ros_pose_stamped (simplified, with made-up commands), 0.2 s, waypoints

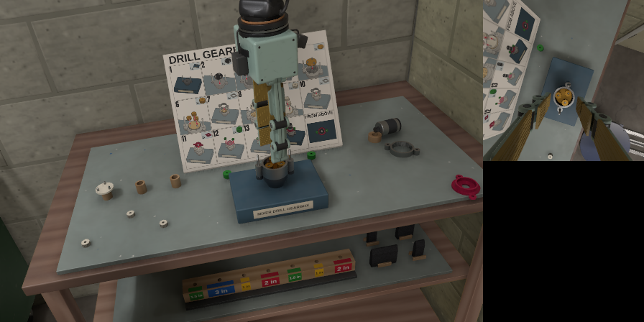R 585 -488 160, 1 0 -100, -98 -18 -1, 62. Camera -162 -364 637, 82 -6 -56, -15 -98 -11
pose: {position: {x: 0.5845, y: -0.4883, z: 0.1599}, orientation: {x: -0.767, y: 0.642, z: -0.002, w: 0.002}}
gripper: {position: 0.0618}

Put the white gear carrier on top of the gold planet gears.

pose: {position: {x: 0.5925, y: -0.4600, z: 0.1809}, orientation: {x: -0.767, y: 0.642, z: 0.004, w: 0.003}}
gripper: {position: 0.0548}
